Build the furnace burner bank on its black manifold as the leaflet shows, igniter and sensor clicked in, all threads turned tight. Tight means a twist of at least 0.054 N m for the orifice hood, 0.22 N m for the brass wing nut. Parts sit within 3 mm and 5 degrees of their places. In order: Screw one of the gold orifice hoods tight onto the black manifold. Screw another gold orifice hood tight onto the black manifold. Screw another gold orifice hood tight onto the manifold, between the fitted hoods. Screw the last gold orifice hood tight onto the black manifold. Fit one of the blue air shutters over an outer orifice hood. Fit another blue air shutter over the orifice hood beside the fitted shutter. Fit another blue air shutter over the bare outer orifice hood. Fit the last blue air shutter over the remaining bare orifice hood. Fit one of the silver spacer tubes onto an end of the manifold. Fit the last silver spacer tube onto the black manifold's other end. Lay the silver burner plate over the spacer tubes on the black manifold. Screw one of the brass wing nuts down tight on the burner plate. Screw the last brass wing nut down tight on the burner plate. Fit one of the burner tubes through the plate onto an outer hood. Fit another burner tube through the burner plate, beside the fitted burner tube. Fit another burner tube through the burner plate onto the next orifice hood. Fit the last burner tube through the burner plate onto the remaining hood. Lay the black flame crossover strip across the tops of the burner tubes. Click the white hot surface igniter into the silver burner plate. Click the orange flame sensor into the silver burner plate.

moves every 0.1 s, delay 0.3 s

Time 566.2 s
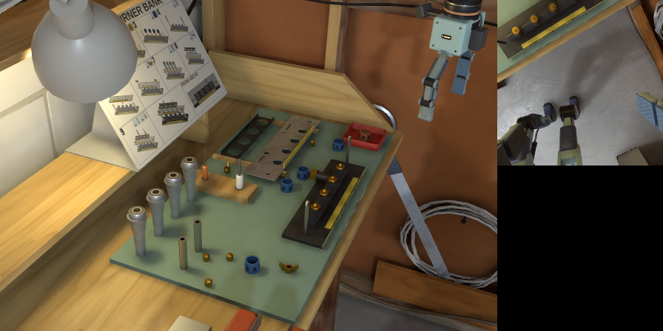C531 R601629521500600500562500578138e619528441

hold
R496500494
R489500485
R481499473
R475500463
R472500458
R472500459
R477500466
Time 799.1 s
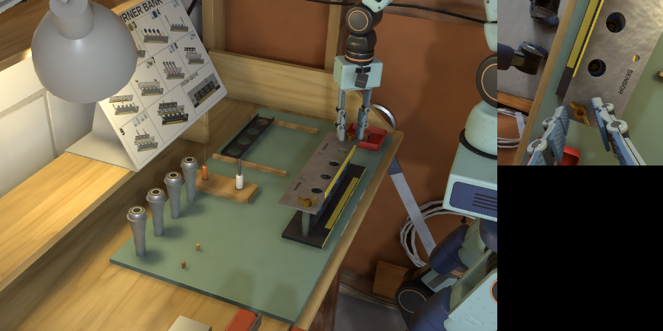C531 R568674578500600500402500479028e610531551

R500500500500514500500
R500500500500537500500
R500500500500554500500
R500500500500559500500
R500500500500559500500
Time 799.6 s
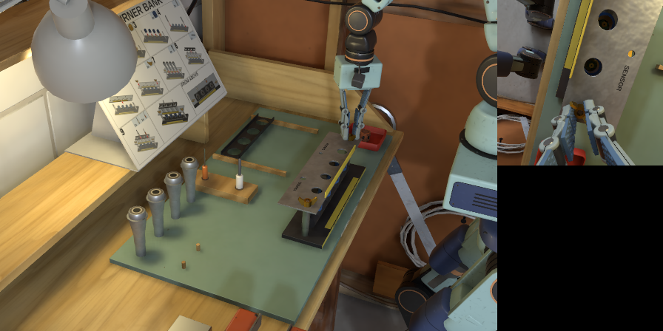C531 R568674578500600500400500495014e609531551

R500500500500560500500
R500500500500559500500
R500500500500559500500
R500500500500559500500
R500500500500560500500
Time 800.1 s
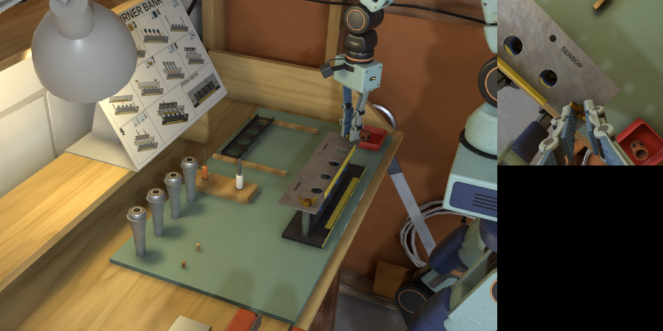C531 R568674578500600500451500587014e606531547

R500500500500559500500
R500499500500559500500
R500499500500560500500e490501487
R500499500500560500500
R500499500500560500500
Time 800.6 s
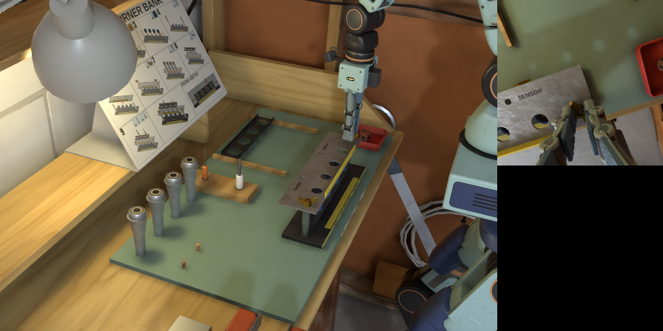C531 R568674578500600500557500582014e602531542

R500499500500559500500
R500499500500559500500
R500499500500559500500
R500499500500559500500
R500499500500559500500
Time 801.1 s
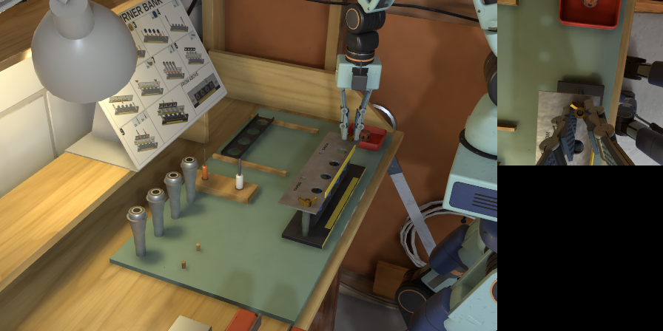C531 R568674578500600500599500484014e597532536

R500499500500559500500
R500499500500560499500
R500499500500559499500e482509481
R500499500500558500500
R500499500501559500500
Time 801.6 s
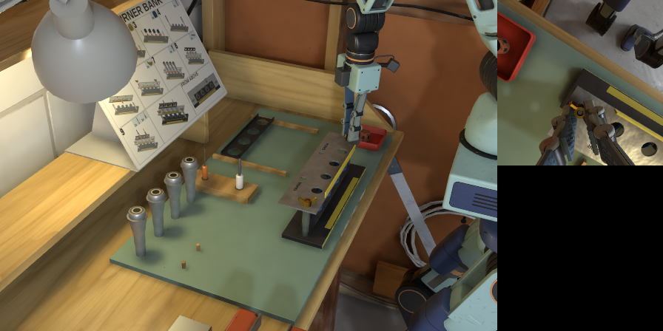C531 R568674578500600500528500404014e591534529

R500499500500560499500
R500499500500559499500
R500499500500559499500
R500499500501546499500e479518478
R500499500501522499500
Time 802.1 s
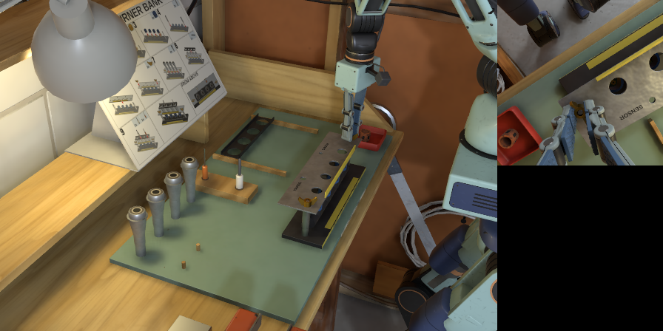C531 R568674578500600500426500433014e581540519

hold
R500499500500500500500
hold
R500499500500500500534
hold
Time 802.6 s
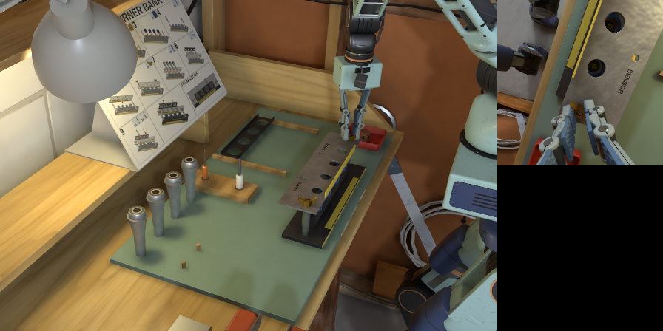C531 R568674578500600500402500479014e574546512

hold
hold
hold
hold
R500500500500486500500
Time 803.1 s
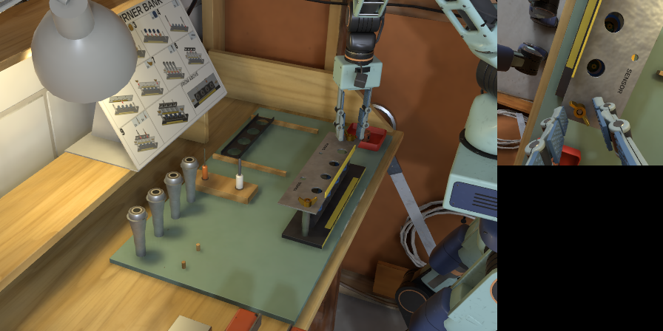C531 R568674578500600500402500480045e574546512

R500500500500462500500
R501500500500446500500
R501500500500441500500
R500500500500441500500
R500501500500440500500
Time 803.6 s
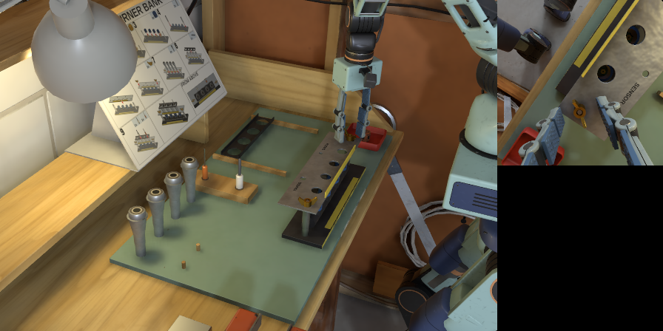C531 R568674578500600501416501445048e576544514

R500500500500440500500
R500500500500441500500
R500500500500441500500
R500500500500441500500
R500499500499441500500
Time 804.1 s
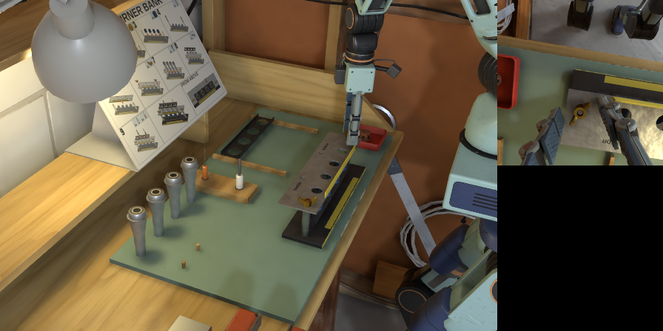C531 R568674578500600501513501401048e586536525

R500500500499440500500
R500500500500441500500
R500500500500441500500
R500500500500441500500
R500500500500441500500
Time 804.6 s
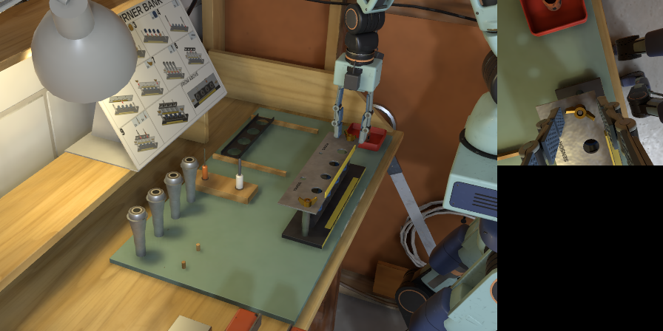C531 R568675578500600500595500468048e594533534

R500499500500441500500
R500500500500441500500
R500500500499441500500
R500500500499441500500
R500500500500441500500
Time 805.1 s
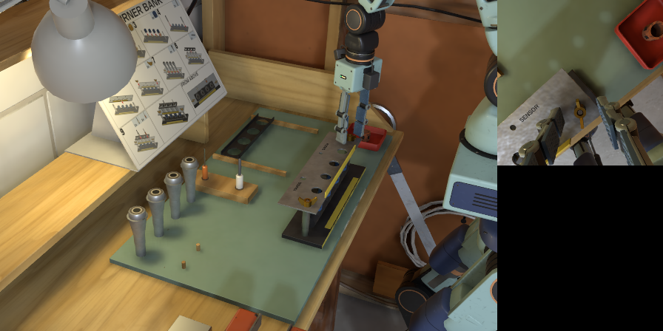C531 R568674578500600500570500572048e600531540

R500500500500441500500e505500505
R500500500500441500500
R500500500500441500500
R500500500500440500500
R500500500500441500500
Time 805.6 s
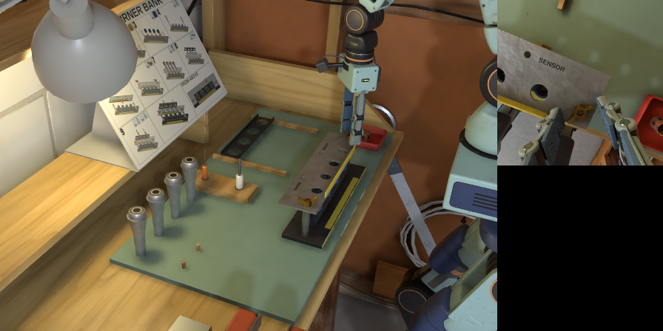C531 R568674578500600500466500594048e604531545

R500500500500441500500
R500500500500440500500
R500500500500454500500
R500500500500478500500
R500500499500495500460
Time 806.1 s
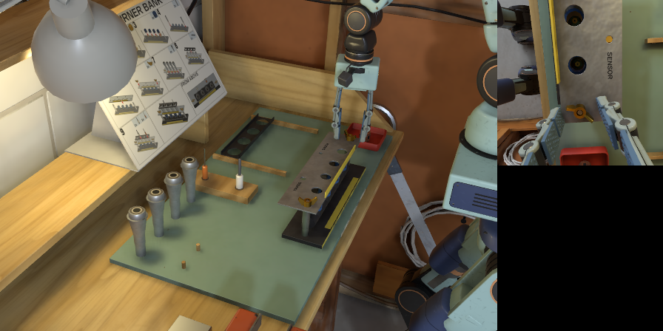C531 R568674578501600500401501510048e607531549

R500500500500500500460
R500500500500500500460
R500500500499500500464
hold
hold
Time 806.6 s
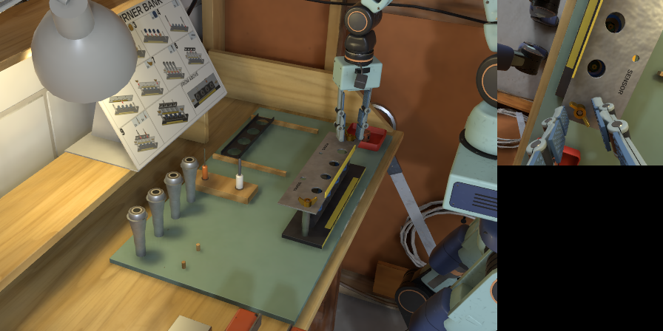C531 R568674578501600500402501479029e609531551

R500500500
hold
R500500500501513500500
R500500500501537500500
R500500500500553500500
R500500500500558500500
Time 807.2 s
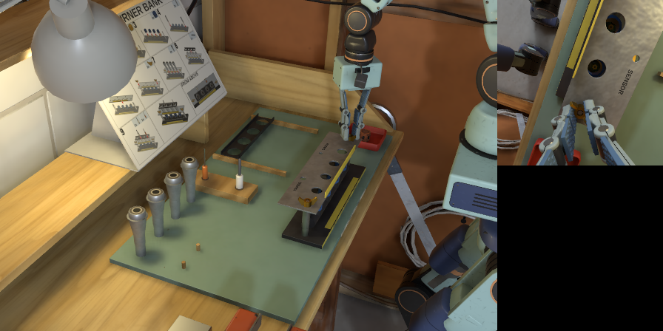C531 R568674578501600499402501479014e609531551

R500500500500558500500
R500500500500558500500
R500500500500558500500
R500500500500558500500
R500500500500559500500
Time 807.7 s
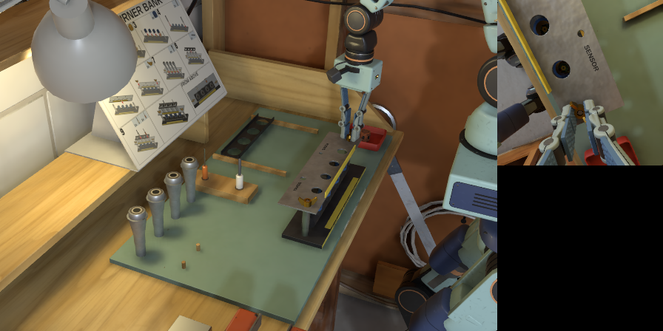C531 R568675578500600500423500564014e606531548

R500500500500559500500
R500500500500558500500
R500500500500558500500e489501488
R500500500500558500500
R500500500500558500500
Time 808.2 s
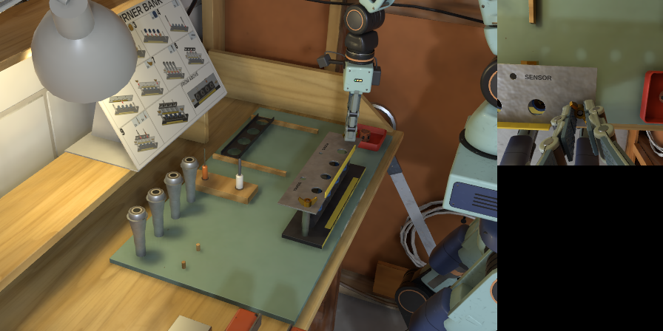C531 R568675578500600500522500598014e602531543

R500500500500558500500
R500500500500558500500
R500499500500558500500
R500499500500558500500
R500499500500558500500
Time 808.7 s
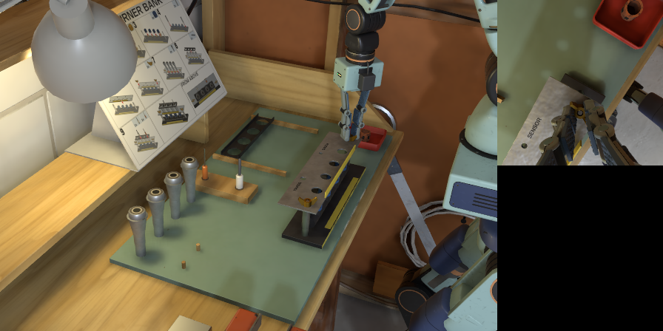C531 R568675578499600500597501526014e597532537

R500499500500558500500
R500499500500558500500
R500499500500557500500
R500499500500558500500
R500499500500558500500
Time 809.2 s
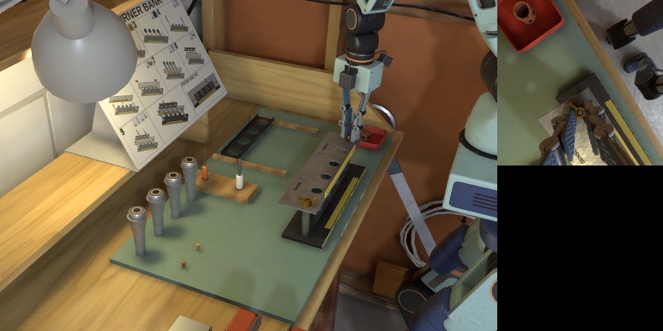C531 R568675578500600501567501425014e591534530

R500499500500557500500e480512480
R500499500500557499500
R500499500500558499500
R500499500501558499500
R500499500501546500500
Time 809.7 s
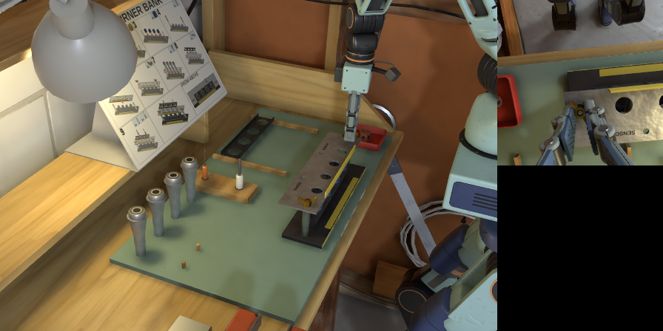C531 R568675578499600500465500406014e583538522

R500499500500523500500
hold
hold
R500499500500503499533
hold
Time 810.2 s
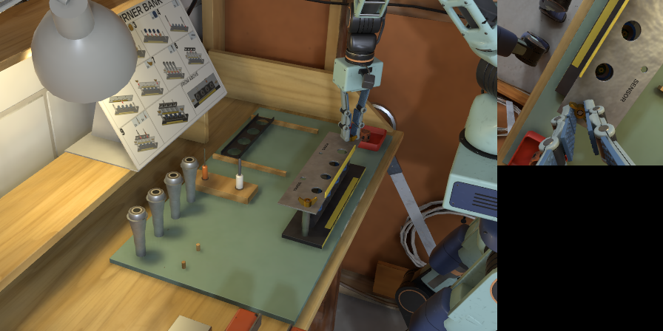C531 R568674578500600501408500462015e575545513

R500499500500502500500
hold
hold
hold
hold
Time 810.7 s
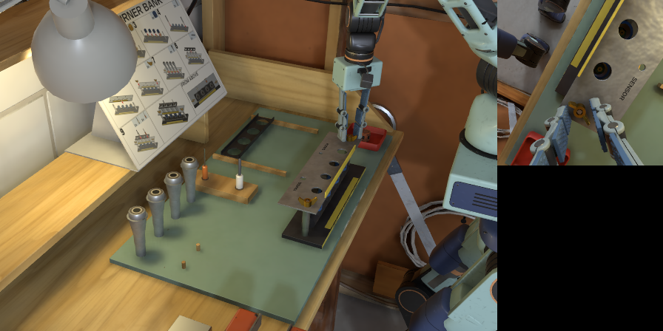C531 R568674578500600501407500464036e575545513

hold
hold
hold
R500501500
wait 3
R498488499500499500500
R494475498500498500500e509496482
